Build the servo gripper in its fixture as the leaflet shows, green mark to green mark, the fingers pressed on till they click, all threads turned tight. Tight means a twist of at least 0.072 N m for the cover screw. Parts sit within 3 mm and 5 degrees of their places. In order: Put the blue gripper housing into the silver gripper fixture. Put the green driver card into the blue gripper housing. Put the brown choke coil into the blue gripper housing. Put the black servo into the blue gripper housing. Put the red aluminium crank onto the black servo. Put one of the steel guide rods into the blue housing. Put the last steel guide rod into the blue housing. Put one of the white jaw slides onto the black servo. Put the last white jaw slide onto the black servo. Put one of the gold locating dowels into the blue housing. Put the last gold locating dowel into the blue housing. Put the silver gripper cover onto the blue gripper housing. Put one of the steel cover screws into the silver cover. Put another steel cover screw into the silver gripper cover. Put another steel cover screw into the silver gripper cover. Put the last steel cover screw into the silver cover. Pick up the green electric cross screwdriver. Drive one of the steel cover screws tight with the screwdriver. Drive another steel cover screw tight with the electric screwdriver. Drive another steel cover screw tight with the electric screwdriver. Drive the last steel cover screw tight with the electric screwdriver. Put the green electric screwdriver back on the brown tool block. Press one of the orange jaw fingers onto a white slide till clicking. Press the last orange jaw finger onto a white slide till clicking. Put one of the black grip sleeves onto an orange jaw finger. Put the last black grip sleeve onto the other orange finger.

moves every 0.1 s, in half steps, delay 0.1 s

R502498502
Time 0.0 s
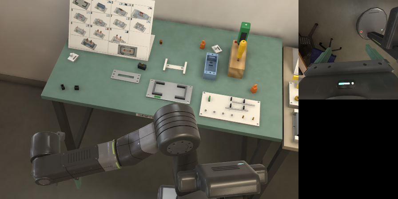C553 R435784377500600500600500493110e521692373

R513502508
R529508518
R554512534
R577518551
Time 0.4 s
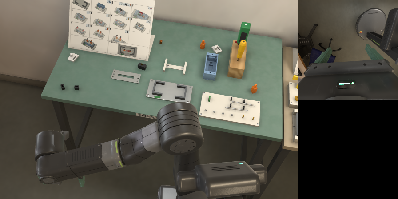C553 R441786381500600500600500494110e526691374

R595522562
R602526567
R604526569
R604526569
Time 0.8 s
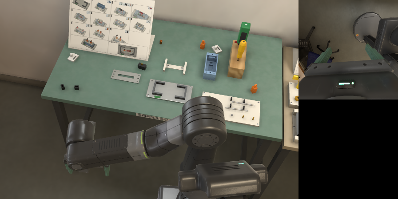C553 R462792395500600500600500493110e541689376

R604526567
R606528566
R606528568
R606526566
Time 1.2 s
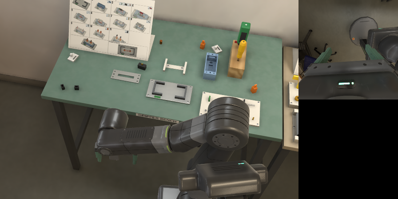C553 R484798409499600499600500493110e554689374

R607526564
R607528562
R610528558
R612526555
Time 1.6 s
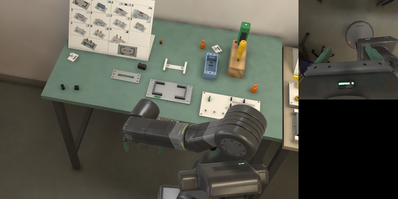C553 R507804421499600499600501493110e559690368

R613526551
R615528547
R616528544
R618528542
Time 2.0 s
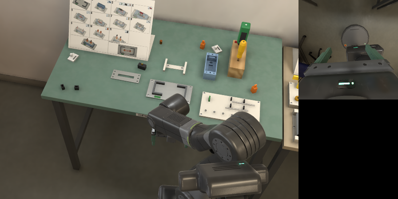C553 R532810431499600499600501493110e553689366

R620528540
R619528538
R619526538
R619526538
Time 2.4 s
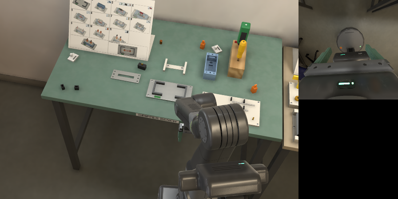C553 R557816439499600500600501493110e547689377

R619528538
R619528538
R611524535
R596520529
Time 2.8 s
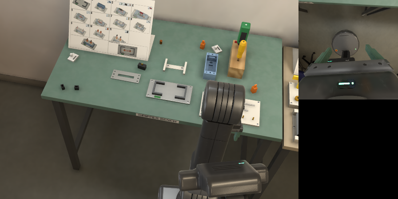C553 R581821446499600500600501493110e552691396

R572516523
R549512517500498498500
R526506510
hold
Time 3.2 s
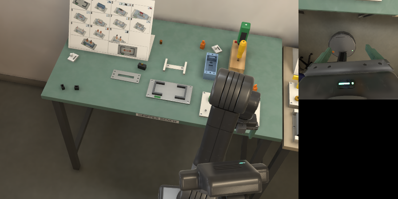C553 R593824449499600500600501494110e558693404

R502500500
hold
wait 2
B501502500
B504506499
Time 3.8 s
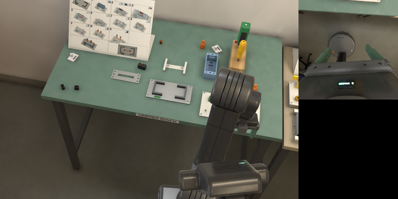C553 R593824449500600500600500494110e558693404

B508513498
B513520497
B517527496
B520533495
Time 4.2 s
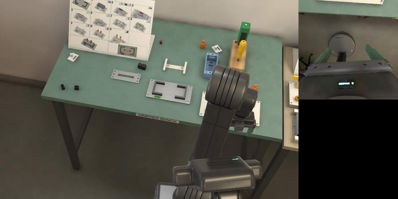C553 R588824453500600500600500494110e551693410

B524538494
B527542493
B530547493
B532551492
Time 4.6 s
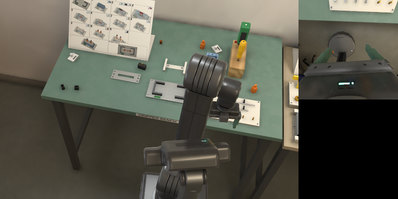C553 R573824465500600500600500492110e535693422

B535555492
B536558491
B538559491
B538560491
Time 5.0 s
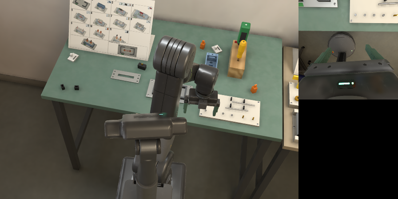C553 R553824481500600500599500489110e513693440

B539561491
B539561490
B538560490
B537558491
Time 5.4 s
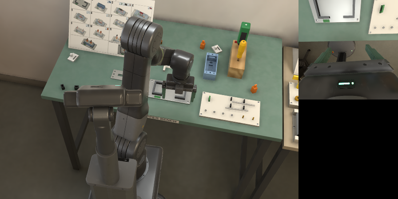C553 R531824499500600500599500486110e490693459

B535555492
B533552492
B531549492
B528545493
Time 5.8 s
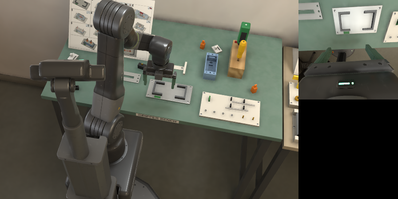C553 R513824516500600500599500484110e471693476

B525539494
B521534495
B518528496
B514522497
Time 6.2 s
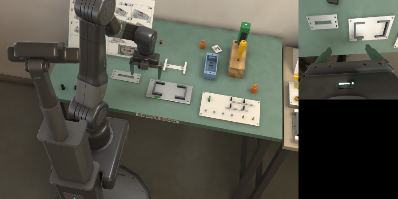C553 R500824528500600500598500482110e458693488

B510515497
B505509498
hold
hold
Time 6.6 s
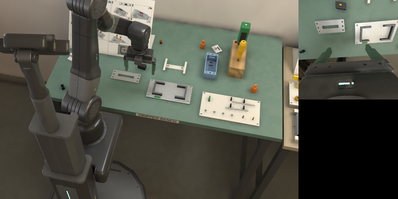C553 R495824532500600500598500481110e455693492

hold
hold
hold
R517502505500500500468
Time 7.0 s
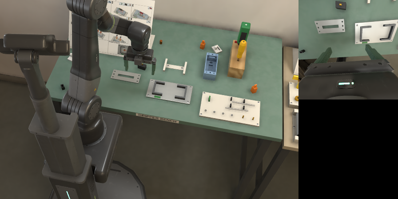C553 R495824532500600500598500481110e455693491

R539508514
R567514526
R588518535
R604522540
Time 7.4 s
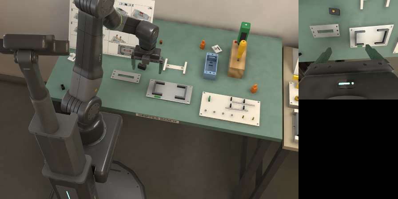C553 R509827537499600500598501481096e464697499

R608522544
R610522543
R612522543
R612522543
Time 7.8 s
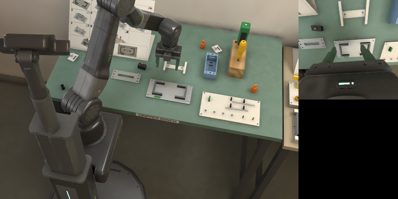C553 R533832547499600500598501481078e480707510

R610522543
R610522543
R610520543
R608520544
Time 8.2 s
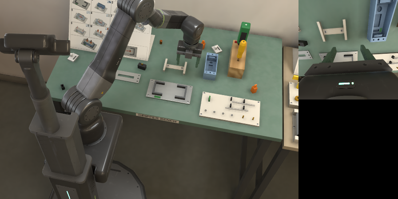C553 R557837556499600499598501482078e496721519

R604520540502500498500
R593518536
R576514531
R552510520
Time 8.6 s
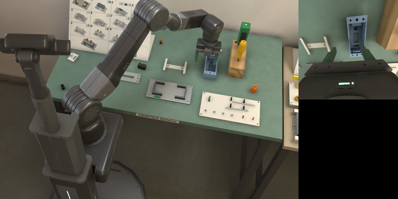C553 R578841564499600500598501482078e508736524

R532504511
R515500506
hold
hold
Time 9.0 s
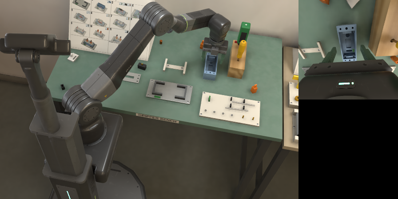C553 R582842566500600500598500482078e511741525

hold
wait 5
R496496499
hold
hold
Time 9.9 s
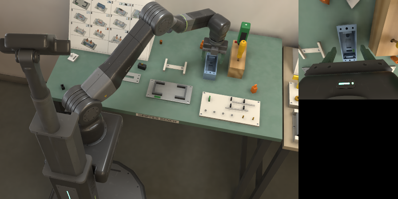C553 R582842566500600500598500482078e510740525

hold
R497508496500498500500
R499520494
R499528496
R498528498500500498500
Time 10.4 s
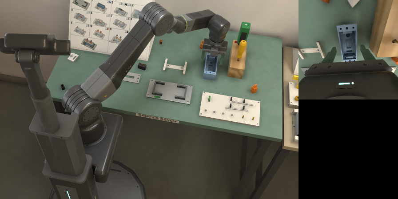C553 R582845565500600500598500482078e511742526

R498524498
R498518498
hold
R498502498
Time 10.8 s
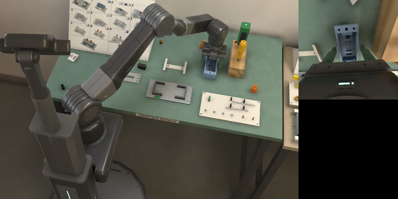C553 R582850565500600500598500482078e512744527

hold
hold
R498498498500500500460
R498498498500500500460
R498498498500500500460
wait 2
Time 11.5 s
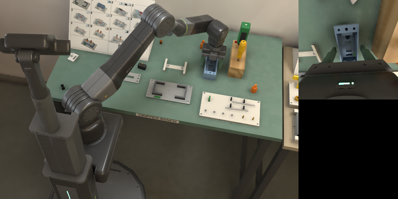C553 R582851565500600500598500482058e512744527

R498498498500500500460
R498498498500500500490
R498496498500500500490
R498496498500500500490
hold
R496486499
R493468497500504500500
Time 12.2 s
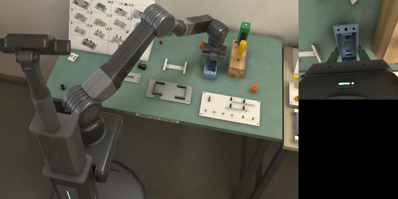C553 R582850565500600500598500482058e512744527

R479456483502518500500
R456450464502542500500
R437460447500560500500
R430476442498566500500
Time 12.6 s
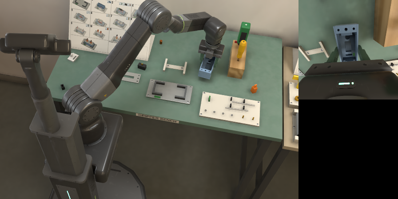C553 R574841559500600500590500456058e506731521

R428492440498568500500
R426496441500570500500
R426496441500572500500
R426496441500570500500
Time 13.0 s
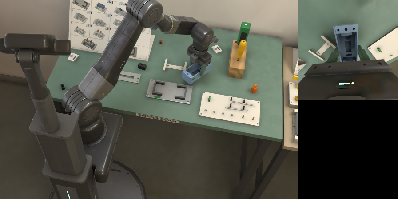C553 R559841546501600500556499417058e497719515

R428496440500570500500
R428496439500570502500
R430496442500566502500
R437498449500560500500
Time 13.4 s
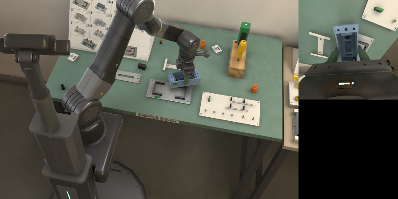C553 R544841534500600500507500400058e490711508

R451498461500546500500
R465496473500532500500
R479496483500518500500
R491496491498508500500
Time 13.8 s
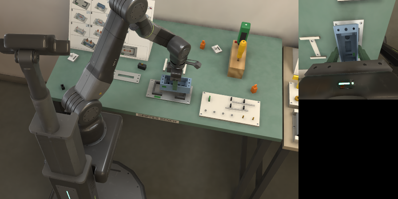C553 R536841528500600500481500402058e486707505

R498498498
hold
hold
hold
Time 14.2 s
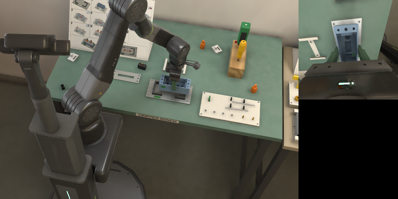C553 R536841528500600499480499402058e486707505

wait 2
R484502501502500500500
R472510502
R472514502
R480514501
R488510502
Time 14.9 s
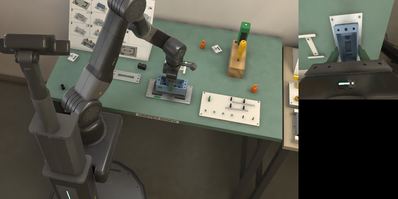C553 R531843528500600500480500402058e485708507

R494504501
hold
R498498498
hold
R495500497
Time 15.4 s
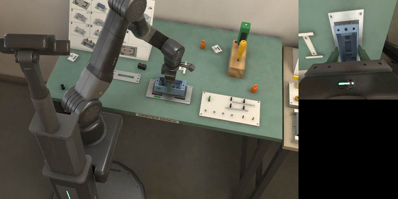C553 R531845529500600500480500402058e485708508

R497500496
R500498498
R500498500
R498500500
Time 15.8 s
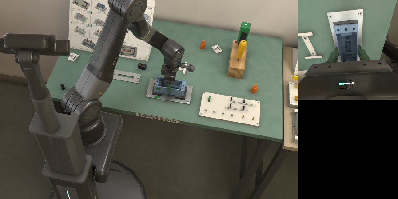C553 R531845528500600500480500402058e486708508

R498504498
R498508498
R498510498
R498510498
